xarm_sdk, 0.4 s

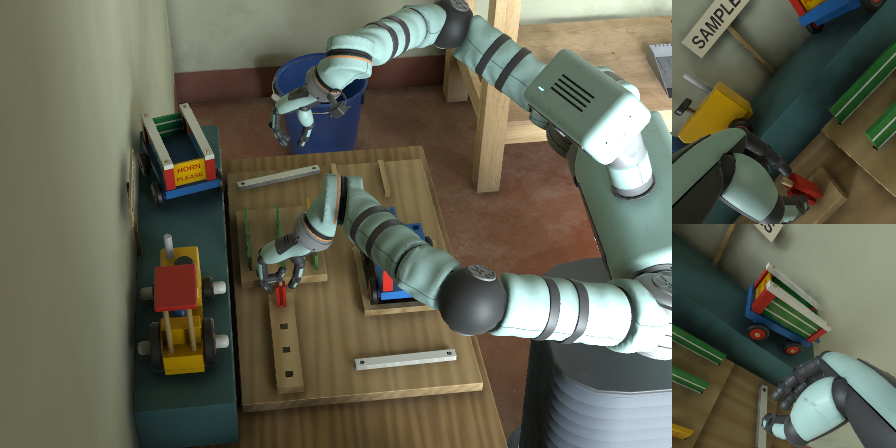R 648 -247 159, 0 0 -100, 96 -29 0, 14, tips 13 26 104, 18 53 105, 3 53 105. L 682 26 80, 0 0 -100, -100 -5 0, 14, tips 12 -21 104, 13 -59 106, 5 -36 62. Base. Camera 678 1306 1339, -5 -75 -66, -100 7 0
right.set_servo_cartesian([647.8, -247.0, 158.8, -179.8, -0.1, 72.9])
right.set_gripper_position(151)
right.move_thumb(12.9, 26.1, 104.0)
right.move_index(17.7, 53.1, 105.0)
right.move_middle(3.5, 52.9, 104.9)
left.set_servo_cartesian([681.8, 25.7, 80.0, -179.9, -0.1, -86.9])
left.set_gripper_position(149)
left.move_thumb(12.4, -20.8, 104.0)
left.move_index(12.9, -58.8, 105.7)
left.move_middle(5.1, -36.1, 62.3)
base.move(0.0, 0.0, 0.0)

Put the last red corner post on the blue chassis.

right.set_servo_cartesian([648.2, -247.0, 158.5, -179.8, 0.0, 72.9])
right.set_gripper_position(153)
right.move_thumb(13.0, 25.7, 104.0)
right.move_index(17.7, 53.2, 105.0)
right.move_middle(3.5, 53.1, 105.0)
left.set_servo_cartesian([681.7, 25.1, 71.7, -180.0, 0.0, -87.0])
left.set_gripper_position(150)
left.move_thumb(12.5, -20.6, 104.0)
left.move_index(12.9, -58.3, 105.2)
left.move_middle(5.1, -36.2, 62.5)
base.move(-0.1, 0.0, 0.0)
